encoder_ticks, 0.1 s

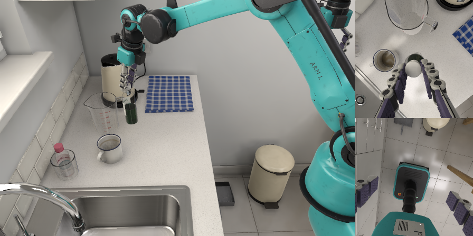R joints -28 18 111 0 90 28, 487 63 361, 0 0 -100, 0 -100 0, 116. L joints 50 44 114 -2 75 9, 478 732 269, 14 21 -97, 86 -51 1, 26. Torso joints 361. Camera -367 576 779, 79 -2 -62, -3 -100 0
1733,2249,3310,2048,3072,2364,116,2622,2548,3346,2026,2904,2150,26,361

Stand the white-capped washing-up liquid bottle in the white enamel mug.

1733,2249,3310,2048,3071,2363,116,2680,2546,3336,2036,2899,2101,0,361
